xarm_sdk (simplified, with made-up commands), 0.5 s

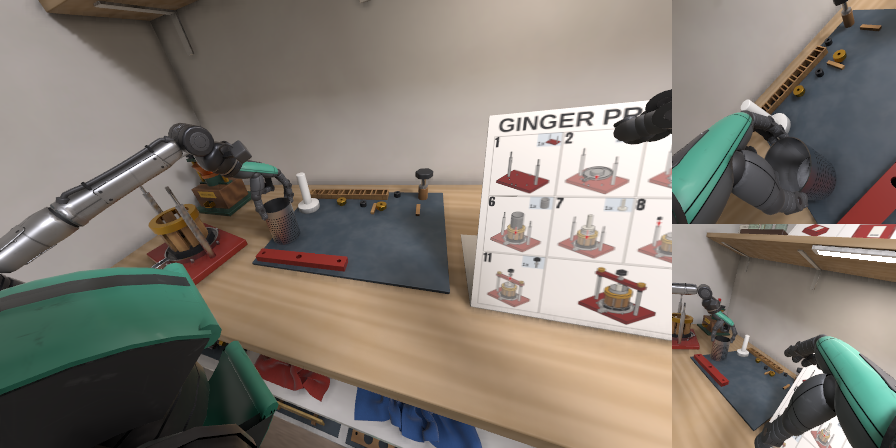R 375 1 272, -4 64 -77, 49 68 54, 96, tips 15 -12 123, 21 106 124, 4 106 125, -13 107 122, -28 104 102. L 372 543 109, 0 -1 -100, -98 -20 0, 67, tips 15 -5 125, 24 -87 126, 6 -88 125, -10 -40 63, -21 -39 57. Base. Head 46 26. Camera 169 66 366, 51 64 -57, 70 -70 -17
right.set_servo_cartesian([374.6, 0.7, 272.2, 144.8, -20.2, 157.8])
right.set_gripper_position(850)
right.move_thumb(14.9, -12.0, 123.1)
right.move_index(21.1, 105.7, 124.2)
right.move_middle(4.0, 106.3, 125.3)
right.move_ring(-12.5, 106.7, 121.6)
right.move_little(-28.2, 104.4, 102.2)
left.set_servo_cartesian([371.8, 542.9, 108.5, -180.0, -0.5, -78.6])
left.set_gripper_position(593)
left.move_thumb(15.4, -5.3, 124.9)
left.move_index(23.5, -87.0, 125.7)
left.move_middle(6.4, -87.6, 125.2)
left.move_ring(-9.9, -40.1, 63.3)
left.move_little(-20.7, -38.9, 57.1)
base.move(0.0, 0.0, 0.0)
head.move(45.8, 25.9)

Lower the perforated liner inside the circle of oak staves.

right.set_servo_cartesian([374.5, 0.7, 272.3, 144.8, -20.2, 157.8])
left.set_servo_cartesian([348.7, 565.0, 152.4, -179.9, -0.4, -78.5])
left.set_gripper_position(458)
left.move_thumb(15.4, -27.3, 123.6)
left.move_index(22.6, -76.5, 125.4)
left.move_middle(6.4, -75.3, 124.2)
left.move_ring(-9.8, -40.2, 58.5)
left.move_little(-20.6, -39.2, 53.5)
head.move(45.6, 25.8)
